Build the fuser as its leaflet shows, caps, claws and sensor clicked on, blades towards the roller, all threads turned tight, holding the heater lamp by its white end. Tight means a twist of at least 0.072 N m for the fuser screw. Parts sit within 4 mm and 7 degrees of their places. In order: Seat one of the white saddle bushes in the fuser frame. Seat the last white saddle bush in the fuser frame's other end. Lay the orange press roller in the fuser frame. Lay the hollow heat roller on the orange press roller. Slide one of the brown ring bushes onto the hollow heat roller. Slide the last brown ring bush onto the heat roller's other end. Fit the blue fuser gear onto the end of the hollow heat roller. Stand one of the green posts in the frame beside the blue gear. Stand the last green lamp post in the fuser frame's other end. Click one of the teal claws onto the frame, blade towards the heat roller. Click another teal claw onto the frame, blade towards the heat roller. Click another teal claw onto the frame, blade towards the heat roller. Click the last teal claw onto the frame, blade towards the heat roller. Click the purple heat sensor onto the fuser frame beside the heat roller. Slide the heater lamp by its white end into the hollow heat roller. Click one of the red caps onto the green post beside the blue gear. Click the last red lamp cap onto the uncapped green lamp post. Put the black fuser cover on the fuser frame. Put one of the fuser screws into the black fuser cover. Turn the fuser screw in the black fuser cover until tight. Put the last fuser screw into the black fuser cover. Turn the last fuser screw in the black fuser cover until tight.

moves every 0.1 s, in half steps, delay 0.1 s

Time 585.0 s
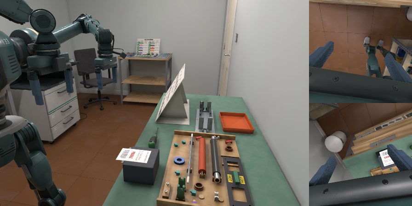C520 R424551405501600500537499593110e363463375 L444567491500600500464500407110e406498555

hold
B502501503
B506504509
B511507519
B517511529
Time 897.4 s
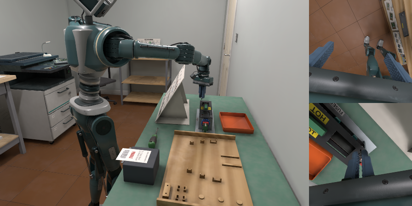C520 R571606558500600499428500569008e533531496 L431567657500600500563500422110e357498655

R500502500
hold
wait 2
R500508500
R500514500
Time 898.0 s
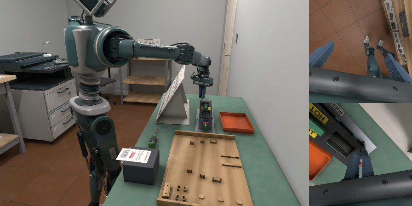C520 R571606558500600499428500569008e533532497 L431567656500600500563500422110e357498655

R500514500
R500510500502498498500
R500508500
R500508500500500500500
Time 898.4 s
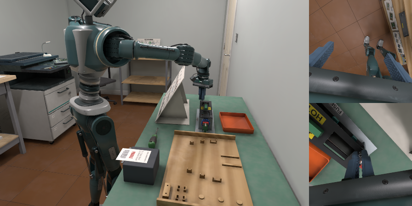C520 R571609558500600500427500569008e533533497 L431567657500600500563500422110e357498655

hold
hold
hold
R500504500e500494504
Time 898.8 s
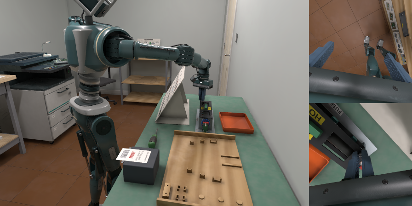C520 R571610558500600500428500569008e533533497 L431567656500600500563500422110e357498655

R500508500
hold
hold
R500504500500550500500
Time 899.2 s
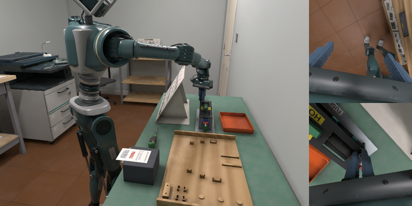C520 R571610558500600500428501569008e533533498 L430567656500600500563500422110e357498655

R500504502500598500500
R500504502500622500500
R500504502502624500500
R500504502502624500500
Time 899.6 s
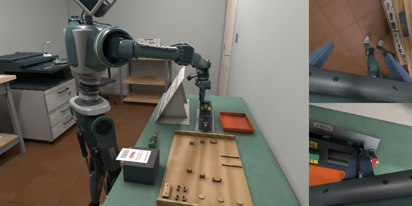C520 R571610558500600499486501599008e533533498 L430567656500600500563500422110e357498655

R500504502502624500500
R500504502500626500500e500496504
R500504502500626500500
R500504502502624500500
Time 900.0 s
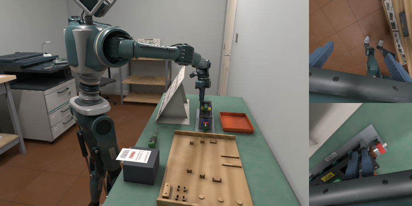C520 R571610558500600499568500573008e533533498 L430567656500600500563500422110e357498655

R500504502502624500500
R500504502502624500500
R500504502500624500500
R502504502500626500500
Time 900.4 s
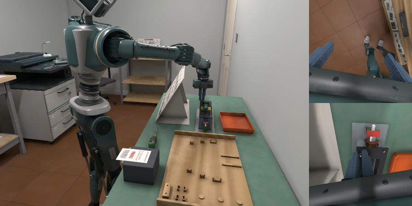C520 R571610558500600500600500494008e533533498 L430567656500600500563500422110e357498655

R502504500502626500500e500496502
R500504500502624500500
R500504500500624500500
R500504500500624500500
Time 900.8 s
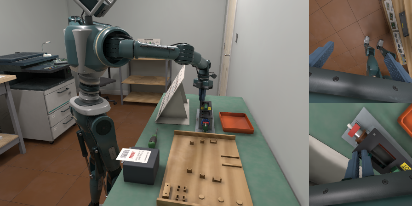C520 R571610558500600500558500418008e533532498 L430567656500600500563500422110e357498655

R500504500500624500500
R500504500500624500500
R500504500500626500500
R500504500500624500500e500494502
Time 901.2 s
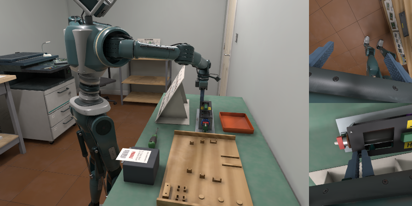C520 R571610558500600500473500404008e533532498 L430567656500600500563500422110e357498655

R500504500502624500500
R500504500500624500500
R500504500500624500500
R500504500500624500500
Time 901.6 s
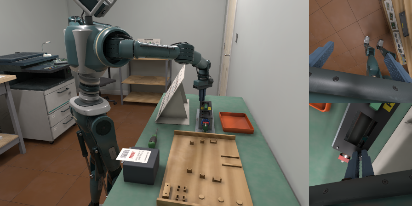C520 R571610558500600499408500461008e533531498 L430567656500600500563500422110e357498655

R500504500502616500500
R500504500502576500500
R500504500500532500500
hold
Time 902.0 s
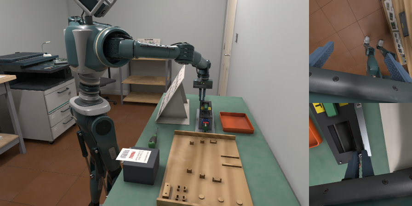C520 R571610558500600500403500526008e533532498 L430566656500600500563500422110e357498655

hold
R500504500500500500510
R500504500500500500508
hold
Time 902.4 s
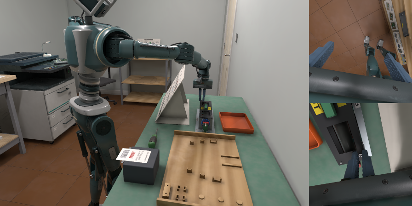C520 R571611558500600499404500527014e533532498 L430567656500600500563500422110e357498655

hold
R500498500500492500500
R500500500500450500500
R500500500500404500500
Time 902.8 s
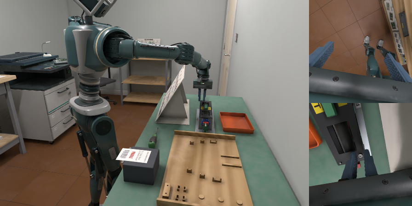C520 R571611558500600499402500521016e533532498 L430567656500600500563500422110e357498655

R500500500500382500500
R500500500500378500500e500496500
R500500500500376500500
R502500502500376500500
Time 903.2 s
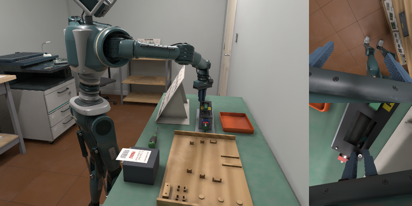C520 R571611558500600500419500441016e533532498 L431566656500600500563500422110e357498655

R500500500500376500500
R500500500500376500500
R500500500500376500500
R500500500500376500500
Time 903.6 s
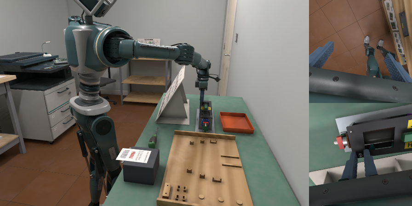C520 R571611558500600500495500400016e533532498 L431567656500600500563500422110e357498655

R500500500500376500500
R500500500500376500500e500496500
R500500500500378500500
R500500500500376498500
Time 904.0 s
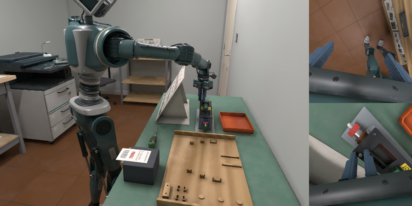C520 R571611558500600500575500434016e533533498 L431567656500600500563500422110e357498655

R500500500500376500500
R500500500500376500500
R500500502500378500500
R500500500500378500500
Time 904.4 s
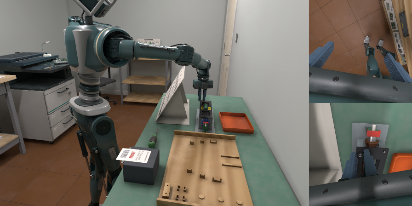C520 R571611558500600500599500517016e533533498 L431567656500600500563500422110e356498655

R500500500500376500500
R500500500500376500500e500496502
R500500500500376500500
R502500502500376500500
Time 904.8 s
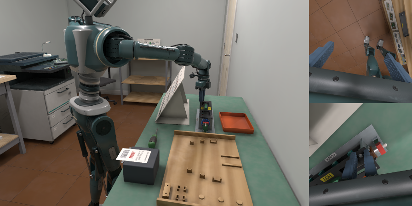C520 R571611558500600500549500587016e533533498 L431566656500600500563500422110e357498655

R500502500498376500500
R500500500500376500500
R500500500500376500500
R500500500500386500485
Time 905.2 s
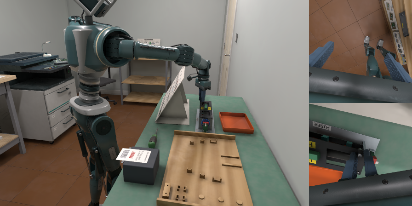C520 R571611558500600500463500593016e533534498 L431567656500600500563500422110e357498655

R500500500500426500500
hold
hold
R500500500500508500500
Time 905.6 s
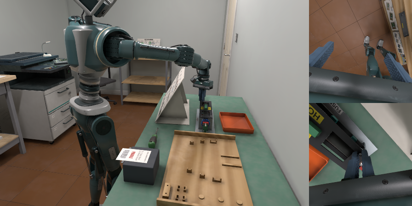C520 R571611558500600500427500568008e533534498 L431567656500600500563500422110e357498655

R500500500500550500500e500492502
R500500500500594500500
R500500500500618500500
R500500502500624500500
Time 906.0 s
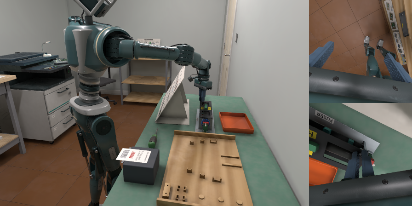C520 R571611558500600500464500593008e533533498 L431567656500600500563500422110e357498655

R500500502500624500500
R500500502500622500500
R500500502500624500500
R500500502502624500500
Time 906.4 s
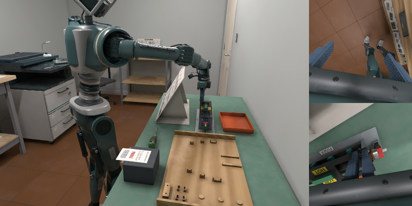C520 R571611558500600499550501587008e533533498 L431567656500600500563500422110e357498655

R500500502502624498500e500494500
R500500502500624498500
R500500502500624500500
R500500504502622500500
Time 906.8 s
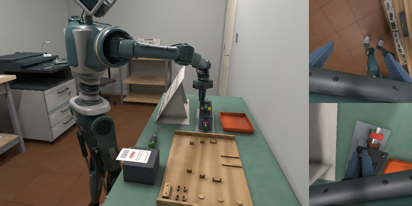C520 R571611558500600499599500515008e533533498 L430567656500600500563500422110e357498655

R500500504502624500500
R500500504502624500500
R502500502502624498500
R502500502500624498500e500492502
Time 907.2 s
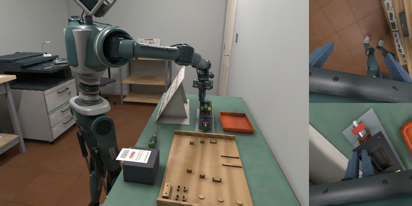C520 R571611558500600500574500433008e533533498 L430566656500600500563500422110e357498655

R502500502500624500500
R502500502502624500500
R502500502502624498500
R502500502500622500500
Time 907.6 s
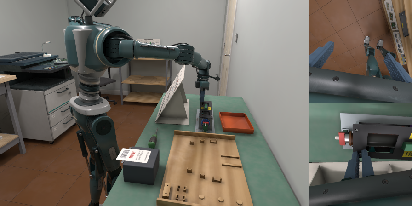C520 R571611558500600500494500400008e533532498 L430567656500600500563500422110e357498655

R502500502500622500500
R502500502500624500500
R502502500500624498500e500494502
R502502500500624500500
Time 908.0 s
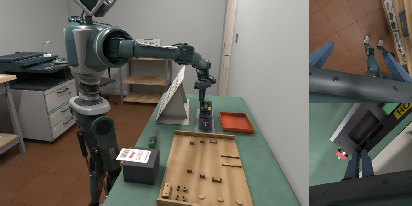C520 R571611558500600499419500442008e533532498 L430567656500600500563500422110e357498655

R502502500502624500500
R500502500500616500500
R500502500500574500500
R500502500500528500500
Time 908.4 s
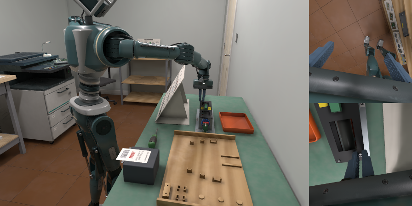C520 R571611558500600499402500521008e533532499 L430567656500600500563500422110e357498655

hold
R500502500500500500500
R500502500500500500510
R500502500500500500507
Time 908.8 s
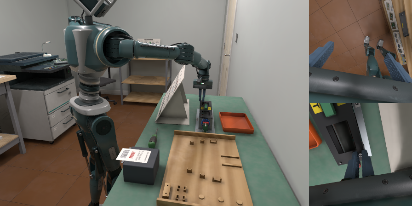C520 R571611558500600500404500526008e533532499 L430567656500600500563500422110e357498655

hold
hold
R500498500500492500500
R500498500500450500500
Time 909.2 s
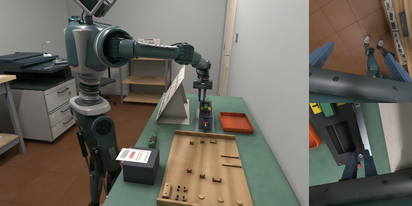C520 R571611558500600500403500526015e533532499 L431567656500600500563500422110e357498655

R500498500500406500500
R500500500500382500500
R500500500500378500500
R502500500500376500500e500496502
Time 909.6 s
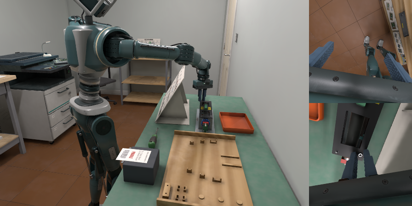C520 R571611558500600500408500461015e533532498 L431567656500600500563500422110e357498655

R502502500500376500500
R500500500500376498500
R498500500500376498500
R500500500500376500500
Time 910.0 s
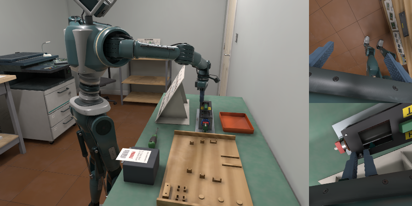C520 R571611558501600500473500404015e533532498 L431567657500600500563500422110e357498655

R502500500500376500500
R500500500500376500500
R500500500500378500500
R500500500498378500500
